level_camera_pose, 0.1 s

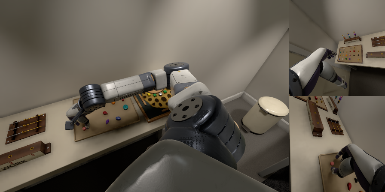R -271 524 331, 0 100 0, -94 0 34, 21, tips 15 22 124, 15 71 125, 6 44 74, -10 40 66, -21 39 59. L -579 188 -38, 0 100 0, 86 0 -51, 96, tips 15 12 123, 21 -106 124, 4 -106 125, -13 -107 122, -28 -104 102. Head -59 46. Camera 566, 0 72 70, 100 0 0
R432631333500600500406500534021t500500500i500500500m500500500r500500500l500500500 L355547241500600500586500449096t500500500i500500500m500500500r500500500l500500500 E500500

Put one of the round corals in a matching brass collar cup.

R432633333500600500406500534011t500511500i500489500 E501500
